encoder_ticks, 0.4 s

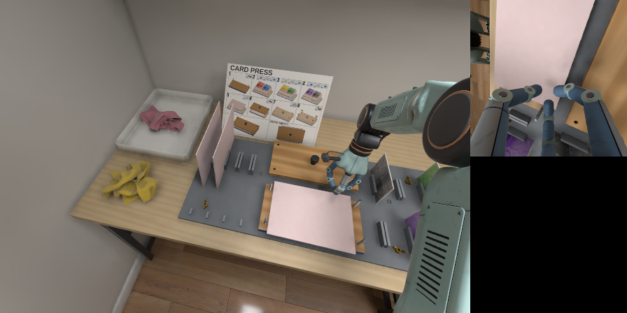R joints 4 41 88 4 62 10, 475 -18 104, -30 8 -95, 91 -26 -31, 21, tips 0 -21 144, 15 9 143, -15 8 143. Torso joints 293. Base. Camera 44 227 738, 60 14 -79, 23 -97 0
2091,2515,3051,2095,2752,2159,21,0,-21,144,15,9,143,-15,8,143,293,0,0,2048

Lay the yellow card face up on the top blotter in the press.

2245,2424,3159,2138,2667,2268,35,0,-25,147,22,13,147,-22,13,147,293,0,0,2048
